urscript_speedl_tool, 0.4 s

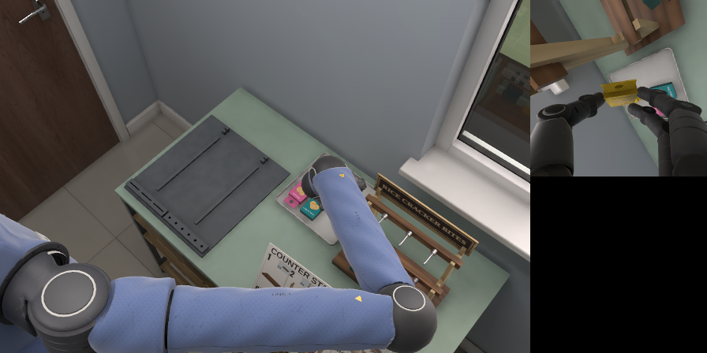R 181 1387 799, 39 85 36, -87 46 -16, 43, tips 0 -33 176, 15 38 178, -15 27 177. Base. Camera 1620, -4 85 53, 100 4 0

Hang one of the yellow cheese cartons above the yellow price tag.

speedl(in_tool([0.023, -0.003, -0.109, -0.04, 0.04, -0.80]), a=5)
rq_move(208)
set_thumb([0.000, 0.003, 0.001])
set_index([0.000, -0.005, 0.000])
set_middle([0.000, 0.000, 0.000])
set_base([0.000, 0.000, 0.000])
